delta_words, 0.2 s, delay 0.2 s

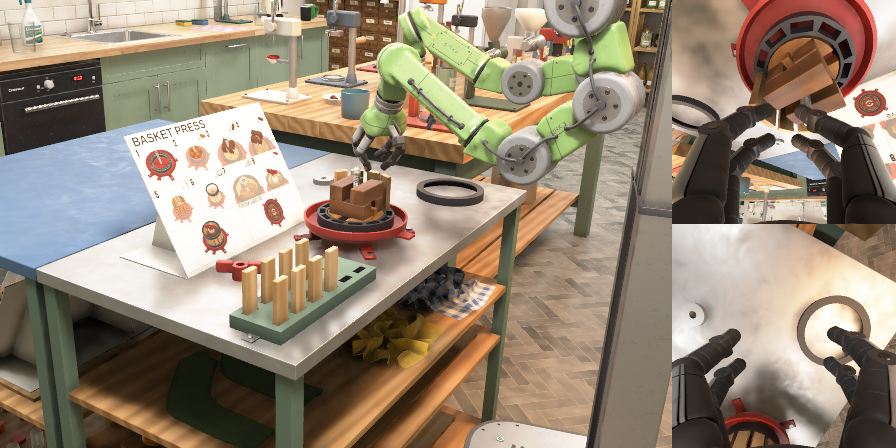R 202 437 1920, 1 98 19, 99 1 -10, 89, tips 19 -52 147, 18 53 147, -18 53 147, -18 -52 147. L 94 447 1577, -13 89 44, -95 1 -32, 21, tips 18 18 146, 18 -19 147, -18 -17 147, -18 16 146. Base. Camera 630, 1 36 93, 100 -2 0

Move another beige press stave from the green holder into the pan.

R near 1t500500500i500500500m500500500r500500500 L left 45 down 3 near 93 cw 17 close 1t500500500i500501500m500499500r500501500 B500500500
